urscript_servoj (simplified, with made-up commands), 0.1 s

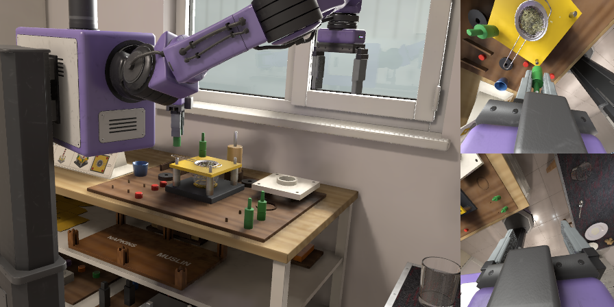R joints 161 65 35 99 -21 -124 66, 450 -400 419, 0 0 -100, 0 -100 0, 94. L joints 77 52 101 116 -58 -116 48, 446 171 213, 0 0 -100, -80 -60 0, 23. Torso joints 822. Base. Camera -449 -992 515, 68 69 -24, 72 -69 4
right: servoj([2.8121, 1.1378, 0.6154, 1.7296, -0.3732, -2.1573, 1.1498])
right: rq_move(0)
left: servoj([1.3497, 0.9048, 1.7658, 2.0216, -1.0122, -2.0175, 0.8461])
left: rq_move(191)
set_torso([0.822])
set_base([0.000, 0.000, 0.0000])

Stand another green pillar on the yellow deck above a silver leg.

left: servoj([1.3529, 0.9042, 1.7647, 2.0202, -1.0090, -2.0193, 0.8522])
left: rq_move(254)
set_base([0.000, 0.000, 0.0001])
